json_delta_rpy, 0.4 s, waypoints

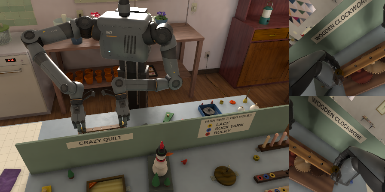R 462 -141 84, 0 1 -100, 94 34 0, 21, tips 17 25 123, 25 61 125, 6 62 125, -13 40 59. L 377 50 83, 0 -1 -100, -87 -50 1, 21, tips 20 -28 123, 25 -65 125, 6 -64 124, -13 -41 58. Base. Camera 1196 339 913, -79 -15 -60, -20 98 1

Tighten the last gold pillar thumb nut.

{"right": {"position": {"x": 0.0, "y": -0.3, "z": -0.1}, "grip": 0.06, "thumb": {"thumb_x": 3.7, "thumb_y": 33.5, "thumb_z": -12.5}, "index": {"index_x": -1.5, "index_y": -18.1, "index_z": -7.3}, "middle": {"middle_x": 0.0, "middle_y": -18.3, "middle_z": -8.5}, "ring": {"ring_x": -0.1, "ring_y": 1.8, "ring_z": -2.5}}, "left": {"position": {"x": 0.0, "y": 0.1, "z": -0.1}, "rotation": {"roll": 0.0, "pitch": 0.0, "yaw": -0.1}, "grip": 0.24, "thumb": {"thumb_x": 0.1, "thumb_y": 1.8, "thumb_z": 0.2}, "index": {"index_x": 0.0, "index_y": -1.0, "index_z": 0.1}, "middle": {"middle_x": 0.0, "middle_y": -2.0, "middle_z": 0.3}, "ring": {"ring_x": -0.1, "ring_y": 0.1, "ring_z": 0.3}}}
